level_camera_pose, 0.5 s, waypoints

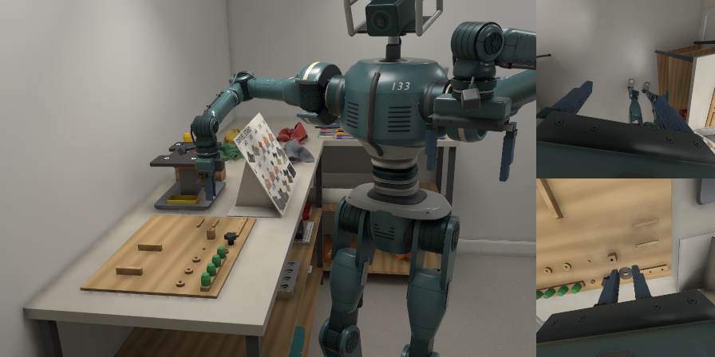R -195 539 1464, 0 100 0, 17 0 99, 23. L 325 282 846, 0 100 0, -81 0 58, 110. Base. Camera 673, -1 32 95, 100 4 0
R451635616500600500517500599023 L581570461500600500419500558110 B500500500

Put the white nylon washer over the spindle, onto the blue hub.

R442622642499600500516500599008 B499500500
